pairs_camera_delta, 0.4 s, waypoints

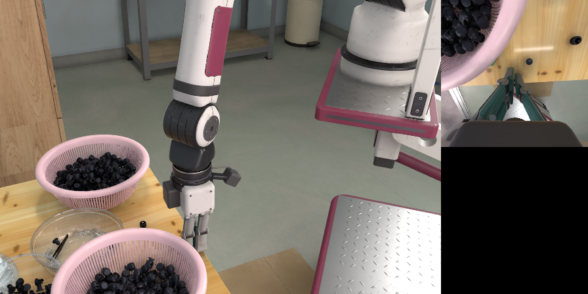R -50 172 840, -2 86 51, -38 -48 79, 2. Camera 608, 2 -85 -52

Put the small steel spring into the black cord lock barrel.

position x=-2 y=-12 z=-5 rotation rx=+0.0 ry=+0.0 rz=-0.1 grip=-2
